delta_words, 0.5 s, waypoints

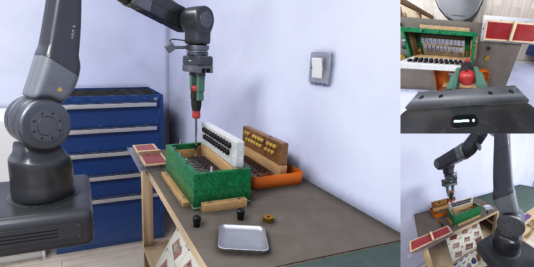R -9 137 1078, 0 100 0, -47 0 88, 31. Base. Camera 387, 0 23 97, 100 -1 0

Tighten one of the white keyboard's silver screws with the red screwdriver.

R left 1 down 17 away 2 close 9 B500500500
